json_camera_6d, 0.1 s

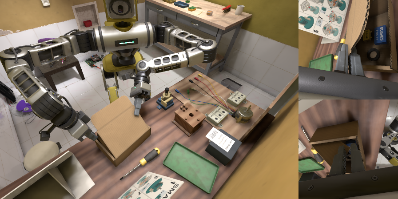R -215 138 593, 32 57 76, -69 -41 60, 11. L -56 56 660, -15 95 -26, -48 16 86, 4. Base. Camera 647, 2 -68 -73
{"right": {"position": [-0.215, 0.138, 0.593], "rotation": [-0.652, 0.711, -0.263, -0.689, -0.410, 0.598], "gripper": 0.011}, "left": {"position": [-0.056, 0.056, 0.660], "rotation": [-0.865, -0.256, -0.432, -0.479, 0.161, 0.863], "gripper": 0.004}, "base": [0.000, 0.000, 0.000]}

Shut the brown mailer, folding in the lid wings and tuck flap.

{"right": {"position": [-0.219, 0.126, 0.558], "rotation": [-0.644, 0.723, -0.251, -0.694, -0.414, 0.589], "gripper": 0.007}, "left": {"position": [-0.056, 0.057, 0.661], "rotation": [-0.863, -0.258, -0.434, -0.481, 0.161, 0.862], "gripper": 0.000}, "base": [0.000, 0.000, 0.000]}
